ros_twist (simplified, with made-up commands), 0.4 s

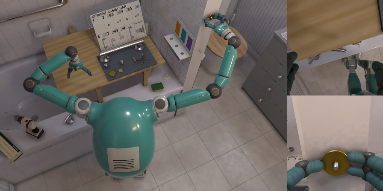R 543 -560 1323, 91 42 3, 42 -91 0, 36, tips 0 -27 129, 12 26 130, -12 26 130. L 398 292 973, 0 0 -100, 1 -100 0, 126, tips 0 75 145, 12 -74 147, -12 -74 147. Base. Camera -623 -63 2329, 52 -5 -85, -6 -100 2

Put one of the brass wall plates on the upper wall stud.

right_twist: {linear: {x: 0.004, y: 0.000, z: 0.000}, angular: {x: 0.00, y: 0.00, z: 0.00}}
right_gripper: {position: 0.021}
right_thumb: {thumb_x: 0.000, thumb_y: 0.000, thumb_z: 0.000}
right_index: {index_x: 0.000, index_y: 0.000, index_z: 0.000}
right_middle: {middle_x: 0.000, middle_y: 0.000, middle_z: 0.000}
left_twist: {linear: {x: 0.000, y: 0.000, z: 0.000}, angular: {x: 0.00, y: 0.00, z: 0.00}}
left_gripper: {position: 0.126}
left_thumb: {thumb_x: 0.000, thumb_y: 0.000, thumb_z: 0.000}
left_index: {index_x: 0.000, index_y: 0.000, index_z: 0.000}
left_middle: {middle_x: 0.000, middle_y: 0.000, middle_z: 0.000}
cmd_vel: {linear: {x: 0.000, y: 0.000}, angular: {z: 0.000}}
